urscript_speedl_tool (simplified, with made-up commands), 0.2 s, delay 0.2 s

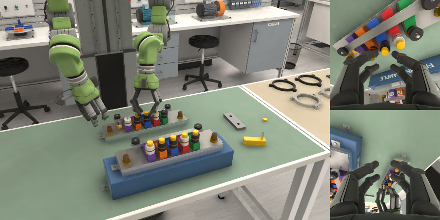R -230 512 795, 18 97 17, -67 0 74, 26, tips 18 -21 147, 18 21 146, -18 21 147, -18 -21 147. L -74 573 932, -4 97 -25, 99 0 -15, 29, tips 18 22 146, 18 -23 146, -18 -21 147, -18 22 146. Base. Camera 680, 0 52 85, 100 0 0

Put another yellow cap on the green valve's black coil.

right: speedl(in_tool([0.000, 0.000, 0.000, 0.00, 0.00, 0.00]), a=5)
right: rq_move(203)
right: set_thumb([0.000, 0.000, 0.000])
right: set_index([0.000, 0.000, 0.000])
right: set_middle([0.000, 0.000, 0.000])
right: set_ring([0.000, 0.000, 0.000])
left: speedl(in_tool([-0.032, 0.182, -0.051, -0.04, 0.00, -0.15]), a=5)
left: rq_move(198)
left: set_thumb([0.000, 0.000, 0.000])
left: set_index([0.000, 0.000, 0.000])
left: set_middle([0.000, 0.000, 0.000])
left: set_ring([0.000, 0.000, 0.000])
set_base([0.000, 0.000, 0.00])
